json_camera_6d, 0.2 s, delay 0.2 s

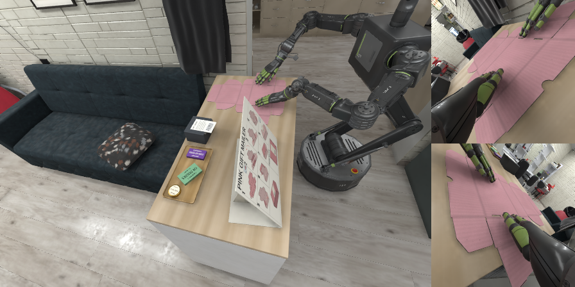R 370 -414 1322, 7 67 74, -88 40 -27, 32, tips 55 104 75, 27 144 96, 4 157 98, -18 146 96, -39 120 89. L 340 -201 1143, 9 63 77, 85 36 -39, 31, tips 56 -104 74, 26 -144 97, 3 -156 98, -18 -145 97, -40 -123 85. Base. Camera 761, -13 -64 -75
{"right": {"position": [0.370, -0.414, 1.322], "rotation": [0.474, 0.629, -0.616, -0.878, 0.396, -0.271], "gripper": 0.032, "thumb": [0.055, 0.104, 0.075], "index": [0.027, 0.144, 0.096], "middle": [0.004, 0.157, 0.098], "ring": [-0.018, 0.146, 0.096], "little": [-0.039, 0.120, 0.089]}, "left": {"position": [0.340, -0.201, 1.143], "rotation": [0.518, -0.693, 0.501, 0.851, 0.356, -0.387], "gripper": 0.031, "thumb": [0.056, -0.104, 0.074], "index": [0.026, -0.144, 0.097], "middle": [0.003, -0.156, 0.098], "ring": [-0.018, -0.145, 0.097], "little": [-0.040, -0.123, 0.085]}, "base": [0.000, 0.000, 0.000]}

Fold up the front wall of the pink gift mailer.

{"right": {"position": [0.372, -0.410, 1.328], "rotation": [0.474, 0.627, -0.619, -0.875, 0.413, -0.251], "gripper": 0.029, "thumb": [0.055, 0.104, 0.075], "index": [0.027, 0.143, 0.096], "middle": [0.005, 0.152, 0.104], "ring": [-0.018, 0.145, 0.098], "little": [-0.040, 0.123, 0.085]}, "left": {"position": [0.343, -0.198, 1.147], "rotation": [0.519, -0.694, 0.499, 0.848, 0.344, -0.403], "gripper": 0.030, "thumb": [0.056, -0.103, 0.075], "index": [0.027, -0.145, 0.096], "middle": [0.004, -0.154, 0.101], "ring": [-0.018, -0.144, 0.098], "little": [-0.040, -0.123, 0.085]}, "base": [0.000, 0.000, 0.000]}
